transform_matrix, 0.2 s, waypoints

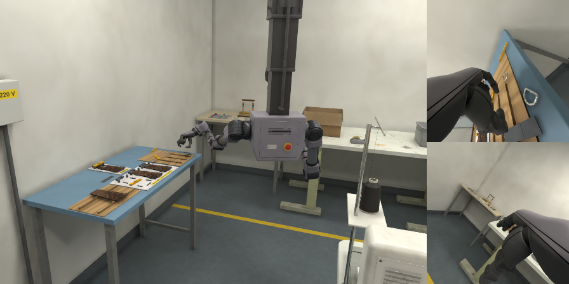R 551 -303 133, 47 0 -88, 88 0 47, 96, tips 15 -12 123, 26 105 124, 5 106 125, -16 106 122, -40 102 103. L 544 569 50, -55 23 -80, -19 -97 -14, 20, tips 16 -22 108, 23 -71 109, 5 -43 75, -11 -40 66, -27 -37 60. Base. Camera -1792 395 773, 96 -2 -28, -2 -100 1
right matrix: -0.001 0.881 0.474 0.551 1.000 0.001 0.000 -0.303 0.000 0.474 -0.881 0.133; gripper: 0.096; thumb: 0.015 -0.012 0.123; index: 0.026 0.105 0.124; middle: 0.005 0.106 0.125; ring: -0.016 0.106 0.122; little: -0.040 0.102 0.103
left matrix: 0.813 -0.190 -0.551 0.544 -0.073 -0.971 0.227 0.569 -0.578 -0.144 -0.803 0.050; gripper: 0.020; thumb: 0.016 -0.022 0.108; index: 0.023 -0.071 0.109; middle: 0.005 -0.043 0.075; ring: -0.011 -0.040 0.066; little: -0.027 -0.037 0.060
base: 0.000 0.000 0.000

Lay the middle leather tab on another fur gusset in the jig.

right matrix: 0.001 0.882 0.472 0.548 1.000 0.000 -0.003 -0.300 -0.003 0.472 -0.882 0.132
left matrix: 0.813 -0.190 -0.550 0.541 -0.073 -0.971 0.228 0.573 -0.577 -0.145 -0.804 0.050; index: 0.023 -0.071 0.110; middle: 0.005 -0.044 0.074; ring: -0.011 -0.040 0.067; little: -0.027 -0.038 0.060
base: -0.002 0.001 0.003
